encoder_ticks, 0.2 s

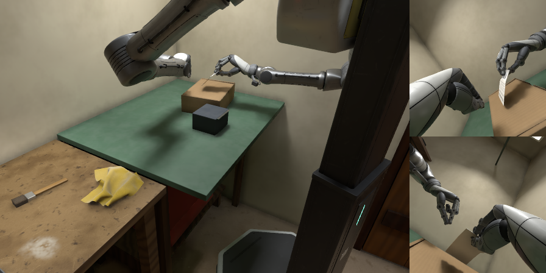R joints -3 23 -29 101 31 10 -12, 598 -149 978, 76 41 -50, 44 24 87, 0, tips 17 43 134, 25 54 135, 6 55 135, -11 51 130. L joints 39 36 -68 91 47 0 4, 649 -17 977, 30 -54 -79, -37 69 -62, 0, tips 18 -46 135, 18 -55 136, 7 -48 71, -11 -45 63. Torso joints 916. Base. Camera -305 725 1350, 65 -58 -50, -65 -76 3
2019,2313,1713,3203,2401,2162,1906,0,17,43,134,25,54,135,6,55,135,-11,51,130,2496,2455,1270,3082,2584,2044,2090,0,18,-46,135,18,-55,136,7,-48,71,-11,-45,63,916,0,0,2048

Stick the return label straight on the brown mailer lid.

2048,2320,1705,3171,2410,2173,1915,0,11,59,128,23,45,131,6,47,131,-11,51,129,2495,2456,1270,3082,2584,2044,2090,0,20,-69,125,23,-32,125,7,-48,71,-11,-45,63,916,0,0,2048
